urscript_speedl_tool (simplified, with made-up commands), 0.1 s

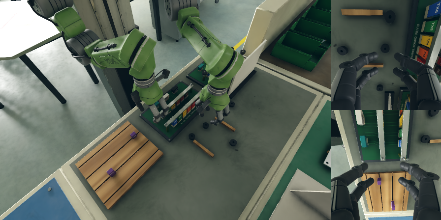R -83 507 350, 0 100 0, 70 0 -71, 64, tips 18 -44 147, 18 36 147, -18 35 147, -18 -35 147. L 129 566 362, 0 100 2, -71 -1 70, 31, tips 18 24 147, 18 -24 147, -18 -24 147, -18 24 147. Base. Camera 1492, -6 82 57, 100 7 0

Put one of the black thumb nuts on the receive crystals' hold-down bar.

right: speedl(in_tool([0.000, 0.000, 0.000, 0.00, 0.00, 0.00]), a=5)
right: rq_move(160)
right: set_thumb([0.000, 0.039, 0.000])
right: set_index([0.000, 0.000, 0.000])
right: set_middle([0.000, 0.000, 0.000])
right: set_ring([0.000, 0.000, 0.000])
left: speedl(in_tool([0.001, -0.001, 0.023, 0.00, 0.00, 0.00]), a=5)
left: rq_move(192)
left: set_thumb([0.000, 0.000, 0.000])
left: set_index([0.000, 0.000, 0.000])
left: set_middle([0.000, 0.000, 0.000])
left: set_ring([0.000, 0.000, 0.000])
set_base([0.000, 0.000, 0.00])
